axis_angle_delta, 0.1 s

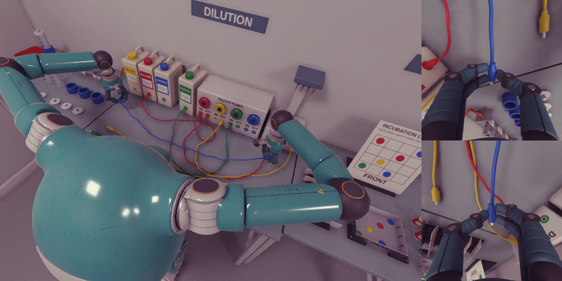R 437 -365 93, 12 -8 -99, 83 55 5, 8, tips 0 -13 144, 12 13 146, -12 12 146. L 430 409 94, 13 7 -99, -88 47 -8, 8, tips 0 13 144, 12 -12 146, -12 -11 146. Base. Camera -150 -293 784, 61 20 -76, 41 -91 8

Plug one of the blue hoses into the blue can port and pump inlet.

right position: 2.8 2.0 -0.2; rotation: 0.00 -0.11 0.99 12.1; gripper: 0.0; thumb: 0.0 2.7 -1.6; index: 0.0 -2.3 -1.1; middle: 0.0 -2.4 -1.2
left position: 2.4 -2.1 -0.1; rotation: 0.00 -0.08 -1.00 13.0; gripper: 0.0; thumb: 0.0 -3.0 -1.8; index: 0.0 2.3 -1.2; middle: 0.0 2.2 -1.2
